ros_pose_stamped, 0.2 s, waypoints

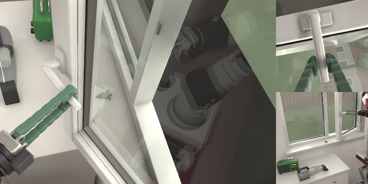R 339 212 637, 80 60 0, 0 1 100, 13. Camera 297 -119 1174, 29 49 -83, 95 -28 16
pose: {position: {x: 0.3389, y: 0.2118, z: 0.6366}, orientation: {x: 0.314, y: 0.636, z: 0.628, w: 0.321}}
gripper: {position: 0.0126}

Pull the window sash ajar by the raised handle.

pose: {position: {x: 0.3361, y: 0.2086, z: 0.6395}, orientation: {x: 0.307, y: 0.636, z: 0.627, w: 0.328}}
gripper: {position: 0.0005}
